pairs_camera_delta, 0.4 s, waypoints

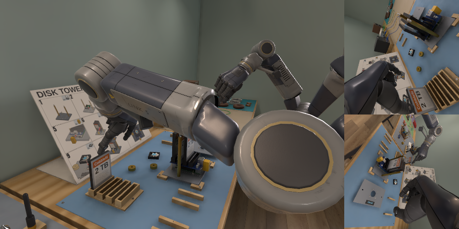R 193 -51 764, -37 75 55, -68 18 -71, 16, tips 16 25 124, 15 69 125, 6 43 74, -10 40 66, -22 39 59. L -154 76 535, -44 78 44, -43 25 -87, 56, tips 15 2 124, 15 -95 125, 6 -44 74, -10 -40 66, -21 -39 59. Base. Camera 362, 2 -96 -27

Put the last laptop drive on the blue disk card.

R: position x=+0 y=+0 z=+0 grip=-1 thumb thumb_x=+1 thumb_y=+0 thumb_z=+0 index index_x=+0 index_y=+0 index_z=+0 middle middle_x=+0 middle_y=+0 middle_z=+0 ring ring_x=+0 ring_y=+0 ring_z=+0 little little_x=+0 little_y=+0 little_z=+0 | L: position x=-37 y=+11 z=-10 rotation rx=-0.1 ry=-0.2 rz=+0.2 grip=+1 thumb thumb_x=+0 thumb_y=+1 thumb_z=+0 index index_x=+0 index_y=+0 index_z=+0 middle middle_x=+0 middle_y=+0 middle_z=+0 ring ring_x=+0 ring_y=+0 ring_z=+0 little little_x=+0 little_y=+0 little_z=+0 | base forward=+0 left=+0 turn_left=+0.0
